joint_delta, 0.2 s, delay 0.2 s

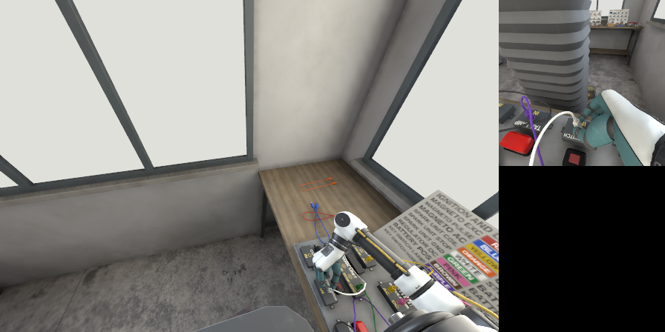R joints -13 50 104 95 -104 -56, 186 -337 63, -60 6 -80, 11 99 0, 1, tips 16 35 124, 16 58 125, 7 45 64, -10 43 58, -22 41 52. Torso joints 442. Base. Camera 83 -40 738, 75 -19 -63, -25 -97 -1

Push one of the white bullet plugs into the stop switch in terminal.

R508491492492492498499t500510497i501489497m500500499r500500499l500500499 B500500500
